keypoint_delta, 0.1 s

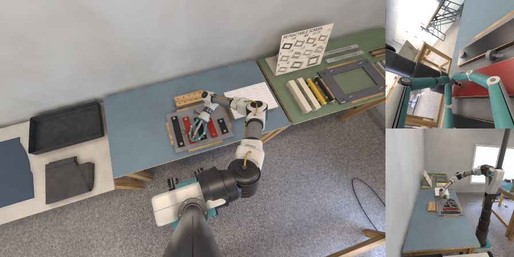R -4 1090 340, -46 33 -82, 10 94 31, 9, tips 0 -6 196, 14 5 199, -12 4 198. Base. Camera 1139, 0 93 36, 100 0 0

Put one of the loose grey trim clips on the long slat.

R500504498500509504498492498t500506498i478494492m522495491 B500500500
